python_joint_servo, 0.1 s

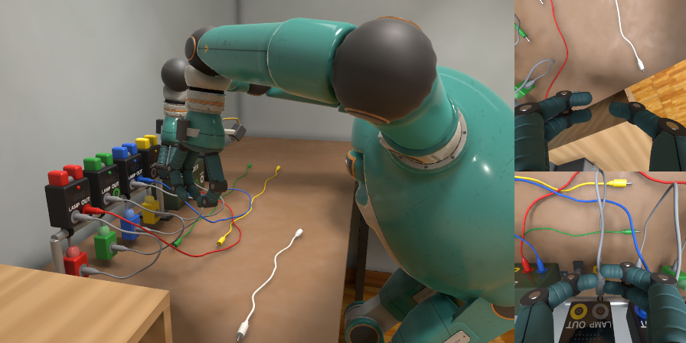R joints 127 29 -76 69 93 -92 -16, 572 57 132, 10 -1 -99, 9 100 0, 3, tips 0 -11 129, 12 8 130, -12 10 130. L joints 139 99 -93 122 102 -91 7, 448 329 181, 12 10 -99, -73 69 -2, 19, tips 0 19 130, 12 -18 131, -12 -18 131. Torso joints 347. Base. Camera 278 916 414, 11 -95 -29, -99 -12 0
right.servo_j([2.224, 0.499, -1.327, 1.207, 1.620, -1.604, -0.287])
right.gripper.move(0.003)
right.move_thumb(0.000, -0.011, 0.129)
right.move_index(0.012, 0.008, 0.130)
right.move_middle(-0.012, 0.010, 0.130)
left.servo_j([2.421, 1.735, -1.624, 2.125, 1.783, -1.590, 0.119])
left.gripper.move(0.019)
left.move_thumb(0.000, 0.019, 0.130)
left.move_index(0.012, -0.018, 0.131)
left.move_middle(-0.012, -0.018, 0.131)
torso.move(0.347)
base.move(0.000, 0.000, 0.000)

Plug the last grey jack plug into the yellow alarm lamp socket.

right.servo_j([2.226, 0.494, -1.319, 1.174, 1.630, -1.611, -0.312])
right.gripper.move(0.000)
right.move_thumb(0.000, 0.003, 0.119)
right.move_index(0.012, -0.004, 0.123)
right.move_middle(-0.012, -0.003, 0.123)
left.move_index(0.012, -0.017, 0.131)
